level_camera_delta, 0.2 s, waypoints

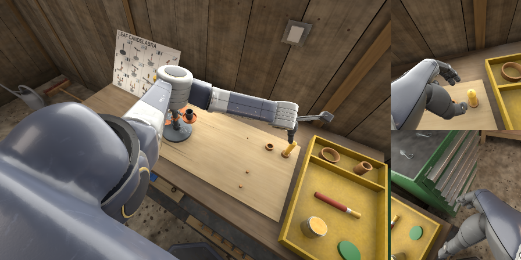R 473 486 -150, -2 72 69, 88 34 -33, 96, tips 15 -12 123, 21 106 124, 4 106 125, -13 107 122, -28 104 102. L 356 544 410, 36 93 -12, -32 0 -95, 44, tips 15 -17 124, 24 -76 125, 7 -76 126, -10 -40 66, -21 -39 60. Base. Head 41 51. Camera 690, 0 78 62, 100 0 0

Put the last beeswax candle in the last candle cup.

R500500500 L510512498500502500500t500500500i500500500r500500500l500500500 E500500
